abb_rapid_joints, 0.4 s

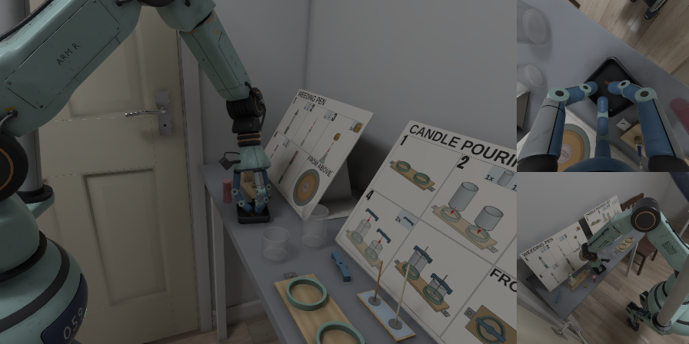R joints -40 34 100 -31 52 -44, 387 252 852, 9 -32 -94, -26 91 -33, 19, tips 0 -18 147, 15 9 146, -14 8 146. Torso joints 235. Base. Camera 336 -452 1230, 7 92 -38, 100 -7 1
MoveAbsJ [-40.3,33.7,100.4,-31.0,51.5,-43.6], vmax, fine, tool0;
g_MoveTo 18.7;
Set_thumb [0.0,-17.7,146.6];
Set_index [15.3,9.0,146.4];
Set_middle [-14.5,8.1,146.5];
Set_torso [235.2];
Set_base [0.0,0.0,0.0];

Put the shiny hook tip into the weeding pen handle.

MoveAbsJ [-40.3,32.7,100.7,-30.1,51.5,-44.4], vmax, fine, tool0;
g_MoveTo 19.9;
Set_thumb [0.0,-18.6,146.6];
Set_index [15.4,8.8,146.4];
Set_middle [-15.9,8.6,146.6];
